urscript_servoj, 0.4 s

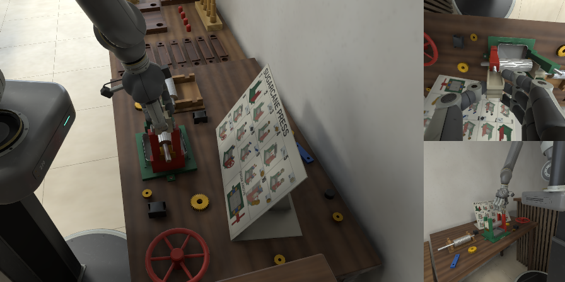R joints -18 12 24 146 -36 16 -43, 339 229 223, 18 10 -98, -35 94 4, 28, tips 0 -26 175, 30 23 178, 0 26 178, -30 25 178. Torso joints 883. Base. Camera 532 -427 845, -6 68 -73, 100 9 0
servoj([-0.3067, 0.2150, 0.4227, 2.5422, -0.6306, 0.2712, -0.7423])
rq_move(208)
set_thumb([0.000, -0.026, 0.175])
set_index([0.030, 0.023, 0.178])
set_middle([0.000, 0.026, 0.178])
set_ring([-0.030, 0.025, 0.178])
set_torso([0.883])
set_base([0.000, 0.000, 0.0000])

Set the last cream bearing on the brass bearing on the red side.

servoj([-0.3467, 0.2293, 0.3823, 2.5457, -0.6720, 0.2492, -0.6885])
rq_move(233)
set_thumb([0.000, -0.016, 0.172])
set_index([0.030, 0.019, 0.177])
set_middle([0.000, 0.018, 0.176])
set_ring([-0.030, 0.020, 0.176])
set_base([0.000, 0.000, 0.0003])
